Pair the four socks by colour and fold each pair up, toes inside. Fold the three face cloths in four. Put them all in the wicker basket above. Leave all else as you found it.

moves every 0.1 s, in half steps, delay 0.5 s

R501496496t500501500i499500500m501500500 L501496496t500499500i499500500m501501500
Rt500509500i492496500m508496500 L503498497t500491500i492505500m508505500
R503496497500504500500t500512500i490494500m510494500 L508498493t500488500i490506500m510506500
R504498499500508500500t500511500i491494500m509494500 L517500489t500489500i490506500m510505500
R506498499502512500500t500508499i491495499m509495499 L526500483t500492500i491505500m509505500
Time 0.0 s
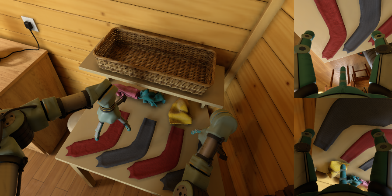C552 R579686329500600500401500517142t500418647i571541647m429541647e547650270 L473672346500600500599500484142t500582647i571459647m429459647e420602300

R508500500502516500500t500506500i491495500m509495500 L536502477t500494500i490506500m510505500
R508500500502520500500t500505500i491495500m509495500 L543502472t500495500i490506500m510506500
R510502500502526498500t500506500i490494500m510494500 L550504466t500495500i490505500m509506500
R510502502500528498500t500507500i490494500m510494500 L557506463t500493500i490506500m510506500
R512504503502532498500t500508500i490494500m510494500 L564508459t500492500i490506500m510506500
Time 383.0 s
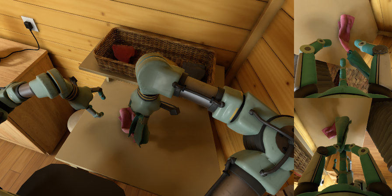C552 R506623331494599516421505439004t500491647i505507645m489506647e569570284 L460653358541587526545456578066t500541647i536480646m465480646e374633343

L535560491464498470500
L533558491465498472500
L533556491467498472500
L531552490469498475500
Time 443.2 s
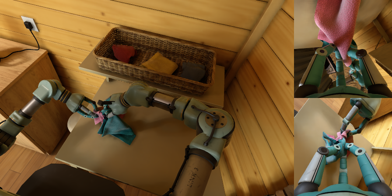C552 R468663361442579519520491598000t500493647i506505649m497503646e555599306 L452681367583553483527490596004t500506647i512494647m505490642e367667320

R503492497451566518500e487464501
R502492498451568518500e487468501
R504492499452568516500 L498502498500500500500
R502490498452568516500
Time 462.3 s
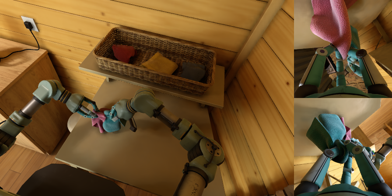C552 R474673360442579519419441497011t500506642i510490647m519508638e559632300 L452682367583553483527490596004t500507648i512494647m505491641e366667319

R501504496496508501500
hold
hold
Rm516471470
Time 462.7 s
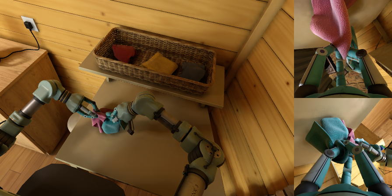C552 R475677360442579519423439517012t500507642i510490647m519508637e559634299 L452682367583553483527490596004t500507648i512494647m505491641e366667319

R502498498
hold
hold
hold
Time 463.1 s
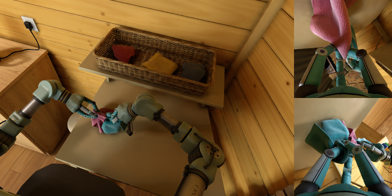C552 R475678360442579520424439522012t500507642i510490647m519508637e560634298 L452682367583553483527490596004t500507648i512494647m505491641e366667319

hold
hold
hold
Ri454486454m517474470
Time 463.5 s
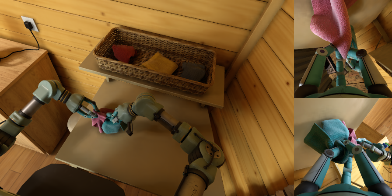C552 R476678360442579520424439522012t500507642i509490646m520508637e560634298 L452682367583553483527490596004t500507648i512495647m505491641e367667319

Rt500511489i463491468m509479481
Rt500485501i488507491m485493501
Rt500457505i521523500m456511510
Rt500456506i528529501m445518511
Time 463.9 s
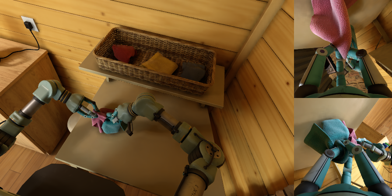C552 R476678360442579520424439522012t500507642i509490646m520508637e560634298 L452682367583553483527490596004t500507648i512495647m505491641e367667319

Rt500454503i530533499m441519509
Rt500475500i507513500m478504502
Rt500481502i467487490m530478489
Rt500506502i449473477m553469475
Rt500491500i509506502m491506501
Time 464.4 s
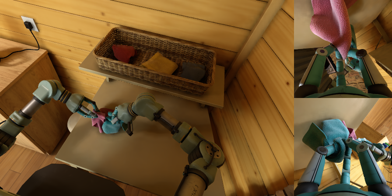C552 R476678360442579520424439522015t500483645i519499646m500510641e560634298 L452682367583553483527490596004t500507648i512494647m505491641e367667319

Rt500499498i529517507
Rt500503499m469521508
Rt500511499i514508501m486509501
Rt500505500i496497499m504498498
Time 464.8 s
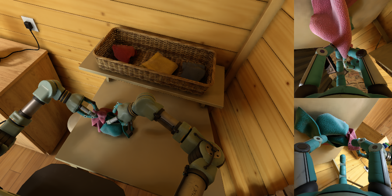C552 R476678360442579520424439522047t500446648i518511643m482510644e560634298 L452682367583553483527490596004t500507648i512494647m505491641e366667319

Rt500514497i478487492m523487492
Rt500503500i499500500m501500500
Ri510506502m491505502
hold
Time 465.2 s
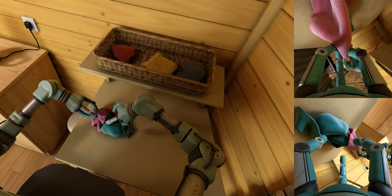C552 R476678360442579520424439522070t500450647i534520646m465520647e560634298 L452682367583553483527490596004t500507648i512494647m505491641e366667319

hold
hold
Ri501500500
hold
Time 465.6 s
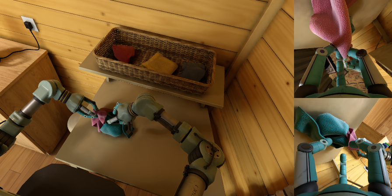C552 R476678360442579520424439522051t500460646i526515644m474515644e560634298 L452682367583553483527490596004t500507648i512494647m505491641e366667319

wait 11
R501494496
R503490497
R505486495
R507482495
R510478494
R511474494
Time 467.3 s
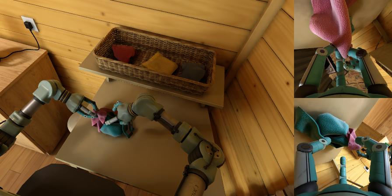C552 R476678360442579520424439522069t500457647i537521646m464521646e560634298 L452682367583553483527490596004t500507648i512494647m505491641e366667319

R511472494
R511472494
R511474494
R511476494
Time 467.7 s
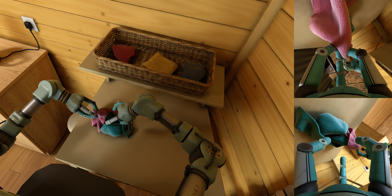C552 R476677359442579520424439522069t500457647i537521646m464521646e560633298 L452682367583553483527490596004t500507648i512494647m505491641e366667319

R507482495
R505488495
R501494496
hold
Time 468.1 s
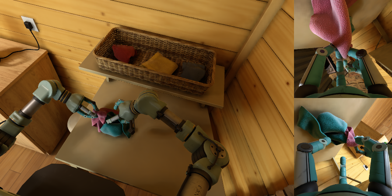C552 R478673359442579520424439522069t500457647i537521646m464521646e562631298 L452682367583553483527490596004t500507648i512494647m505491641e366667319

hold
hold
R503494497
R505490497
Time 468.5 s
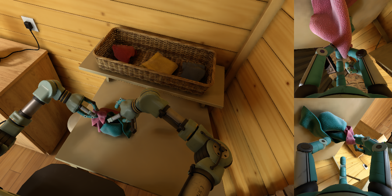C552 R479670359442579520424439522069t500457647i537521646m464521646e563629297 L452682367583553483527490596004t500507648i512494647m505491641e366667319

R505488497
R503490497498500502500
R501492496498502502500
R500494498496506501500
R498496498493510503500
R498496498491514504500
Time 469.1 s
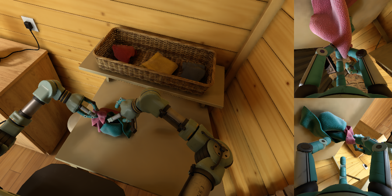C552 R480669358442579520424439522069t500457647i537521646m464521646e563628297 L452682367583553483527490596004t500507648i512494647m505491641e366667319

R497498497487518505500
R496496499485520505500
R494498499483524504500
R494496499482526506500
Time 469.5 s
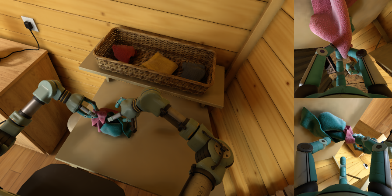C552 R480668358442579519425439524069t500457647i537521646m464521646e564628297 L452682367583553483527490596004t500507648i512494647m505491641e366667319

R492498498480528508500
R492496498478530508500
R492498498476532507500
R492496498476534509500
